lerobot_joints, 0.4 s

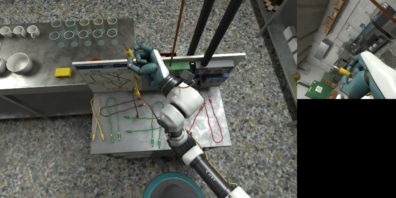R joints 64 17 108 6 -81 100, 597 -325 1544, 88 47 6, 47 -88 -5, 2, tips 21 36 105, 18 60 106, 6 46 62, -10 43 55, -23 42 51. Torso joints 444. Base. Camera 354 -118 2003, 22 -28 -93, -80 -60 -1
{"j1.pos": 63.7, "j2.pos": 16.8, "j3.pos": 107.8, "j4.pos": 6.0, "j5.pos": -80.6, "j6.pos": 100.4, "grip.pos": 2, "thumb_x.pos": 20.9, "thumb_y.pos": 36.1, "thumb_z.pos": 105.4, "index_x.pos": 18.3, "index_y.pos": 59.8, "index_z.pos": 106.5, "middle_x.pos": 6.4, "middle_y.pos": 45.6, "middle_z.pos": 62.4, "ring_x.pos": -10.4, "ring_y.pos": 43.0, "ring_z.pos": 55.2, "little_x.pos": -22.6, "little_y.pos": 42.2, "little_z.pos": 50.9, "t1.pos": 444.3, "forward.pos": 0.0, "left.pos": 0.0, "turn_left.pos": 0.0}

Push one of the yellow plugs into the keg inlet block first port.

{"j1.pos": 63.8, "j2.pos": 16.8, "j3.pos": 107.8, "j4.pos": 6.0, "j5.pos": -80.6, "j6.pos": 100.4, "grip.pos": 0, "thumb_x.pos": 22.1, "thumb_y.pos": 56.8, "thumb_z.pos": 92.5, "index_x.pos": 22.4, "index_y.pos": 40.7, "index_z.pos": 95.0, "middle_x.pos": 6.4, "middle_y.pos": 45.6, "middle_z.pos": 62.4, "ring_x.pos": -10.4, "ring_y.pos": 43.9, "ring_z.pos": 55.0, "little_x.pos": -21.7, "little_y.pos": 42.0, "little_z.pos": 50.3, "t1.pos": 444.4, "forward.pos": 0.0, "left.pos": -0.1, "turn_left.pos": 0.0}
